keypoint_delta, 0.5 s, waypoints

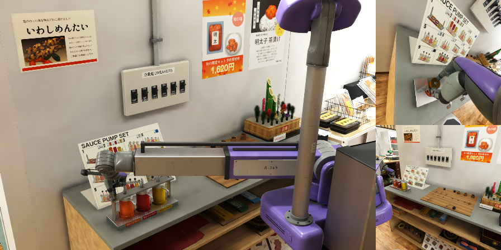R -298 783 1273, 0 100 0, 4 0 100, 5, tips 14 29 122, 15 66 123, 7 33 70, -8 29 64, -17 31 57. Base. Camera 925, 0 36 93, 100 0 0

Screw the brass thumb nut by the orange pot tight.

R498500502516499498487500501t500498500i500503500m500500501r500500500l500500499 B500500500
